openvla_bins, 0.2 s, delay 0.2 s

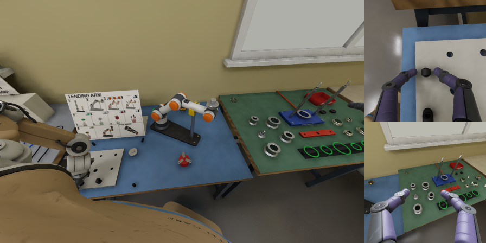R 520 -36 328, 21 -26 94, 97 18 -17, 66, tips 0 -42 146, 0 41 147. L -505 301 598, -50 63 60, -10 -73 68, 34, tips 0 26 146, 0 -25 146. Base. Head 24 47. Camera 663, 0 -68 -73

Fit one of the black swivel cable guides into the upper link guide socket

128 128 128 128 128 128 134 128 128 128 128 128 128 128 128 128 128 127 127 49 128 126 128 128 130 128 128 128 128 128 128
